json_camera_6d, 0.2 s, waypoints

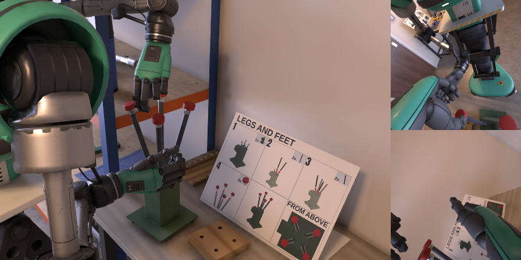R -75 44 1071, 36 -61 71, 93 26 -25, 0, tips 65 96 80, 23 80 105, 5 84 111, -13 78 106, -31 69 91. L -113 -71 1079, -4 76 65, 19 -63 75, 38, tips 15 -21 124, 24 -73 126, 6 -74 125, -10 -40 65, -21 -38 59. Base. Camera 897, 1 -88 -48
{"right": {"position": [-0.075, 0.044, 1.071], "rotation": [0.028, -0.748, -0.663, 0.934, 0.255, -0.248], "gripper": 0.000, "thumb": [0.065, 0.096, 0.080], "index": [0.023, 0.080, 0.105], "middle": [0.005, 0.084, 0.111], "ring": [-0.013, 0.078, 0.106], "little": [-0.031, 0.069, 0.091]}, "left": {"position": [-0.113, -0.071, 1.079], "rotation": [-0.981, -0.152, 0.118, 0.188, -0.632, 0.752], "gripper": 0.038, "thumb": [0.015, -0.021, 0.124], "index": [0.024, -0.073, 0.126], "middle": [0.006, -0.074, 0.125], "ring": [-0.010, -0.040, 0.065], "little": [-0.021, -0.038, 0.059]}, "base": [0.000, 0.000, 0.000]}

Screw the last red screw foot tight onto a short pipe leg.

{"right": {"position": [-0.075, 0.044, 1.071], "rotation": [0.028, -0.747, -0.664, 0.934, 0.256, -0.248], "gripper": 0.000, "thumb": [0.065, 0.095, 0.080], "index": [0.023, 0.081, 0.105], "middle": [0.005, 0.085, 0.111], "ring": [-0.013, 0.079, 0.106], "little": [-0.032, 0.068, 0.091]}, "left": {"position": [-0.115, -0.076, 1.079], "rotation": [-0.992, -0.103, 0.069, 0.118, -0.626, 0.771], "gripper": 0.040, "thumb": [0.015, -0.019, 0.124], "index": [0.024, -0.074, 0.126], "middle": [0.006, -0.074, 0.125], "ring": [-0.010, -0.040, 0.066], "little": [-0.021, -0.038, 0.059]}, "base": [0.000, 0.000, 0.000]}
